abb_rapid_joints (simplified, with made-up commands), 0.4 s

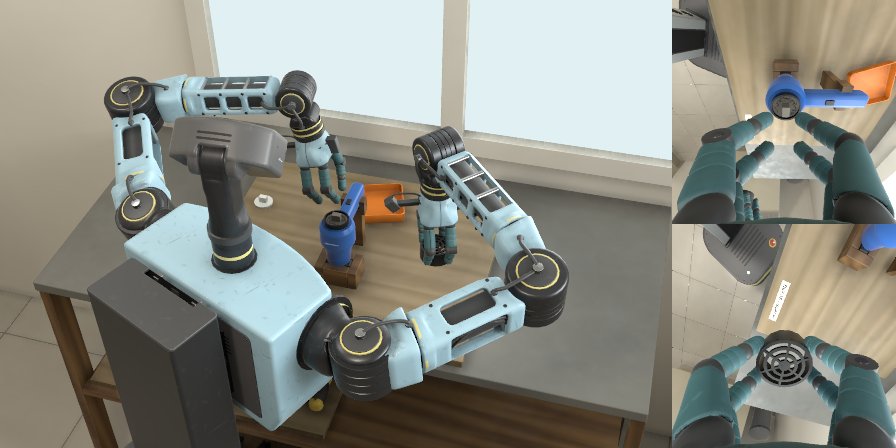R joints 97 33 -83 103 -83 98 -156, 443 -84 242, 1 1 -100, 69 73 1, 38, tips 19 -27 130, 19 28 131, -19 29 131, -19 -28 131. L joints 110 59 -97 116 -74 81 82, 437 169 248, 9 -21 -97, 91 42 0, 22, tips 19 19 131, 19 -19 131, -19 -19 131, -19 19 131. Torso joints 692. Base. Camera -607 -861 1444, 54 53 -66, 67 -74 -5
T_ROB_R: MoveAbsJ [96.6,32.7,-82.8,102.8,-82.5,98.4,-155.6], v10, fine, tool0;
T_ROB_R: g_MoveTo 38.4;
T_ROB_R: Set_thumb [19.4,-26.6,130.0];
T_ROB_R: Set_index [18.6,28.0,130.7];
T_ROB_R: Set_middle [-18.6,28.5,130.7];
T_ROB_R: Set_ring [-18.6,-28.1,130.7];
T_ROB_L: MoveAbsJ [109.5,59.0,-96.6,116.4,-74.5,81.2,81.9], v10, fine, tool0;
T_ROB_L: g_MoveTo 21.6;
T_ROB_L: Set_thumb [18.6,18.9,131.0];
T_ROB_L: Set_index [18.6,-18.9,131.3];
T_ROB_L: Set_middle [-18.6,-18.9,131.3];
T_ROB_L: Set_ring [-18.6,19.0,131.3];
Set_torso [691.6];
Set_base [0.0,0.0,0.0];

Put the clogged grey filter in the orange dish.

T_ROB_R: MoveAbsJ [96.4,35.7,-82.9,104.5,-82.6,99.1,-156.1], v50, fine, tool0;
T_ROB_R: g_MoveTo 23.5;
T_ROB_R: Set_thumb [18.1,-3.2,121.2];
T_ROB_R: Set_index [18.6,-10.5,112.9];
T_ROB_R: Set_middle [-18.6,-10.5,112.8];
T_ROB_R: Set_ring [-18.6,10.7,112.8];
T_ROB_L: MoveAbsJ [107.4,55.2,-96.6,114.3,-76.1,77.3,83.2], v80, fine, tool0;
T_ROB_L: g_MoveTo 22.3;
T_ROB_L: Set_thumb [18.5,19.5,131.5];
T_ROB_L: Set_index [18.6,-19.2,131.6];
T_ROB_L: Set_middle [-18.6,-19.2,131.6];
T_ROB_L: Set_ring [-18.6,19.2,131.5];
Set_base [0.0,-0.1,0.0];
